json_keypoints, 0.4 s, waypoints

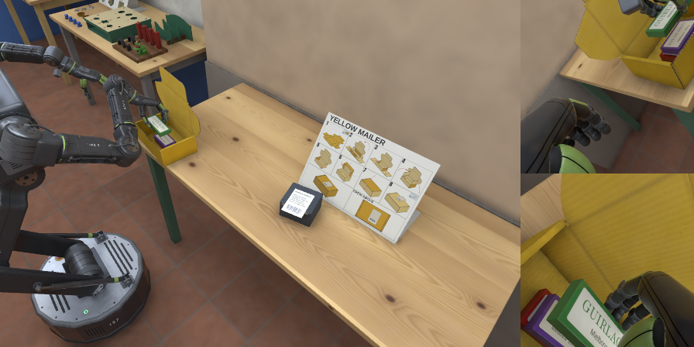R 509 -17 924, -1 -39 -92, 100 -1 0, 45, tips 15 18 124, 21 78 125, 5 78 125, -12 73 121, -27 75 109. L 390 285 963, 8 -3 -100, -89 44 -8, 69, tips 15 -5 124, 21 -89 125, 4 -89 125, -12 -89 122, -27 -91 109. Base. Camera 65 -1256 1808, 46 56 -69, 78 -63 0
{"right": {"points": [509.5, 29.2, 1034.3, 476.1, -16.8, 923.8, 541.0, -17.7, 923.6], "thumb": [15.0, 18.0, 124.4], "index": [20.6, 77.9, 125.3], "middle": [4.5, 78.0, 125.5], "ring": [-12.3, 73.1, 121.4], "little": [-27.1, 74.6, 109.4]}, "left": {"points": [380.2, 288.8, 1082.9, 350.1, 305.1, 959.5, 429.6, 265.9, 967.0], "thumb": [14.9, -4.8, 124.1], "index": [20.7, -88.7, 125.0], "middle": [3.9, -88.9, 125.0], "ring": [-12.4, -89.5, 121.7], "little": [-27.1, -90.8, 108.6]}, "base": [0.0, 0.0, 0.000]}

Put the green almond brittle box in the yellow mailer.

{"right": {"points": [526.3, 31.7, 990.5, 500.2, -15.0, 880.1, 551.2, -15.2, 879.9], "thumb": [15.1, 36.9, 120.0], "index": [20.4, 67.0, 123.9], "middle": [4.0, 70.4, 123.4], "ring": [-12.3, 71.1, 121.1]}, "left": {"points": [379.7, 289.9, 1082.2, 350.1, 306.8, 958.8, 430.3, 267.2, 966.7], "thumb": [14.8, -5.1, 124.1], "index": [20.5, -88.5, 124.9], "middle": [3.9, -88.7, 125.0], "ring": [-12.4, -89.1, 121.7], "little": [-27.1, -90.9, 108.9]}, "base": [-0.1, 0.4, -0.001]}
